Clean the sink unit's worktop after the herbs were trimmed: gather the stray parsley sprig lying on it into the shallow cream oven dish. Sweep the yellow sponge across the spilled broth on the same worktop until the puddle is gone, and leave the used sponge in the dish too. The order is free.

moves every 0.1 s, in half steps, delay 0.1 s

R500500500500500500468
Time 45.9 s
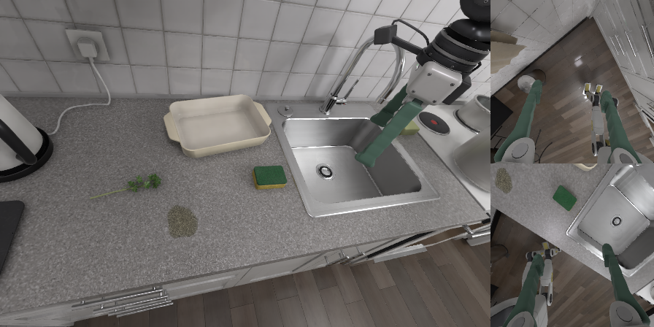C552 R576570330500600500554500584124e649482319 L440583160500600500554500584124e483489102

R499504502499498504500
R499508502499494512500
R499514504498490521500
R498522506497488529500
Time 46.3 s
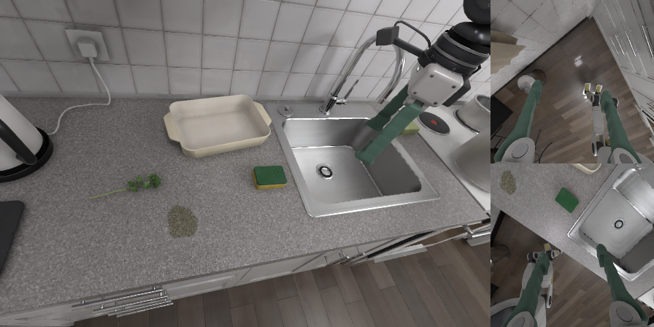C552 R576571330494600500551503586095e652484320 L439583160500600500554500584124e483489102

R496528507495486535500e589590533
R494530508495484535500e589596526
R492528509498484532500e571602526
R491526506497486527500e552604530
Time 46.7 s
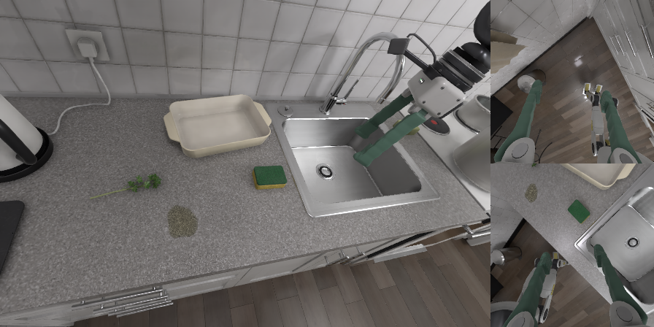C552 R575577332470595494539518591092e670502327 L440583160500600500554500584124e483489102

R491524506496488524500e536604529
R491528510497490519500e525598527
R488534514496490517500e518576517
R488536514496490517500e519550501
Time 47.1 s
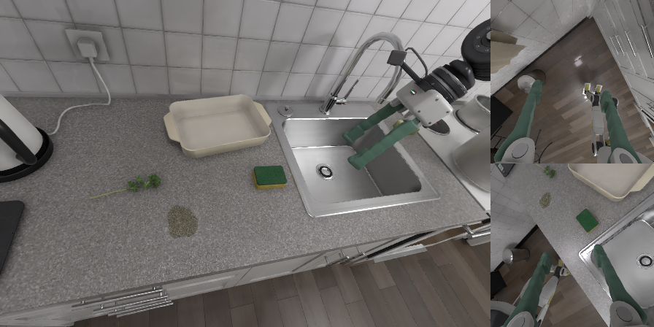C552 R573583334455588488527526593092e679525333 L440583160500600500554500584124e483489102

R486536514496490517500e519540496
R478552522494488516500e508536503
R470576533491486513500
R463588540491484513500
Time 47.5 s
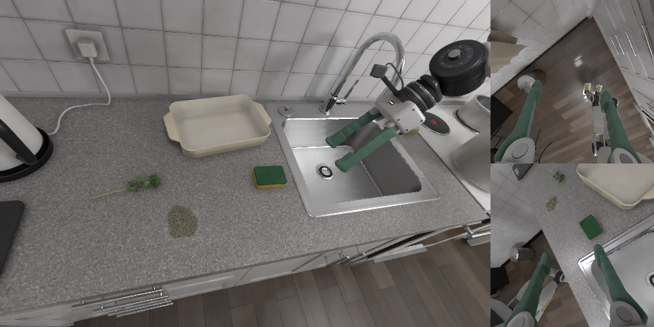C552 R568592338446582480515532593092e682535334 L440583160500600500554500584124e483489102

R460590541491482513500
R465574527497480505500
R470552509502480494500
R473536497506478487500e413598543
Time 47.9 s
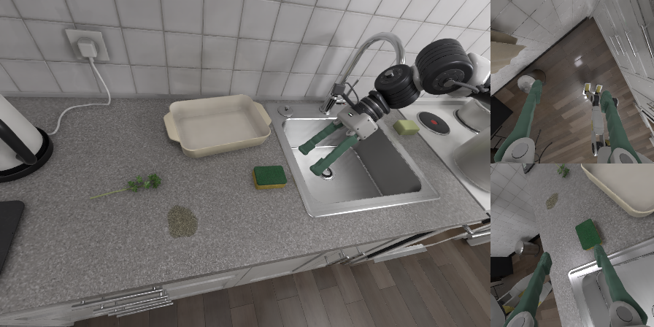C552 R561610345445577468499538593092e674547341 L440583160500600500554500584124e483489102

R481524492508482488500
R486512493508486488500
R491508492507490490500e453518516
R493506493506492492500e468492512 L500500500
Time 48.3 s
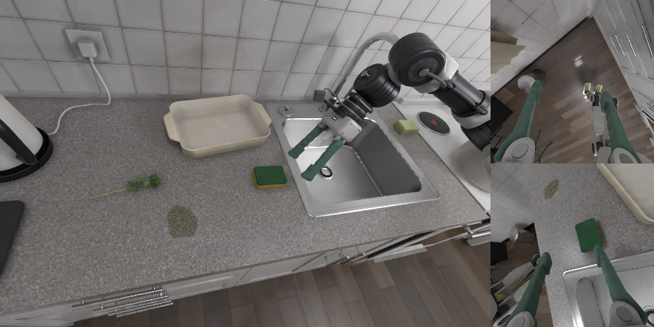C552 R557614344456582465491535593092e659562348 L440583160500600500554500584124e483489102

R492506494506492492500e474480509
R492508494506492492500e471480511
R491510496508490491500e469480510
R483514500516488491500e459472514
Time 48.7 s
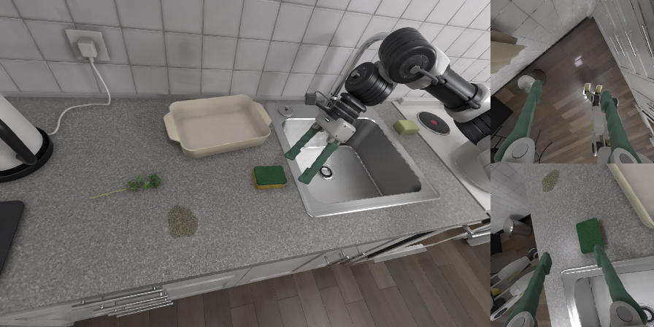C552 R555616342463586466487531594092e653559350 L440583160500600500554500584124e483489102

R477518506524488490500e453474512
R472520517529492493500e460476509
R469520528533496501500e481480504
R475516529530500506500e497488501
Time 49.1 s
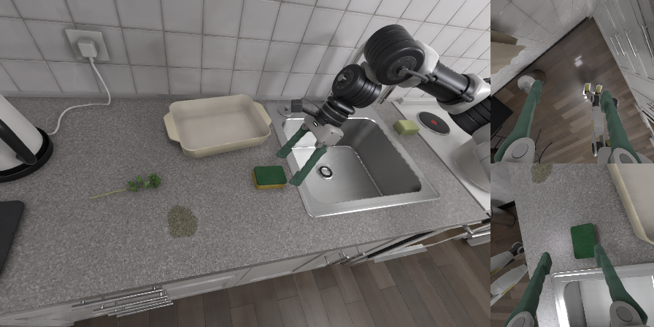C552 R550620345470593480481515597092e644554352 L439583160500600500554500584124e483489102

R484508523523502506500e503490499
R493506514514502505500
hold
hold
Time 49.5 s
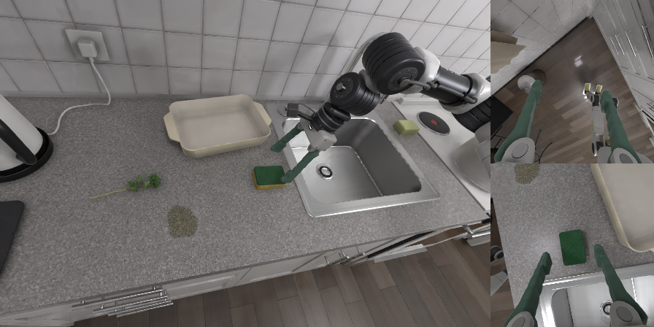C552 R547622349466594494481500598092e644552352 L440583160500600500554500584124e483489102

hold
R498510499
R496522499
R491542499
